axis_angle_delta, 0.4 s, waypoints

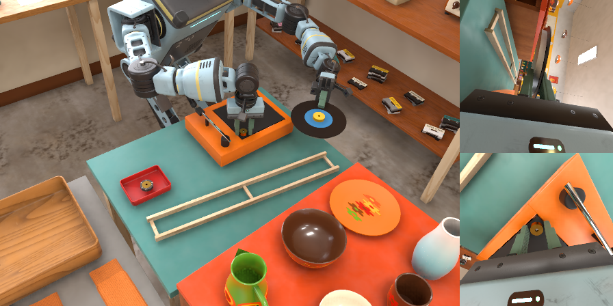R 613 -281 75, 0 0 -100, -70 -71 0, 31. L 765 -73 132, 43 -90 -1, 1 0 100, 13. Camera 1231 -1097 1030, -44 54 -72, 75 66 3

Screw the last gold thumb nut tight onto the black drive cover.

right position: -0.1 0.0 0.1; rotation: 0.00 -0.01 1.00 51.6
left position: 0.0 0.0 0.2; rotation: -0.90 -0.44 -0.05 0.7; gripper: 0.0
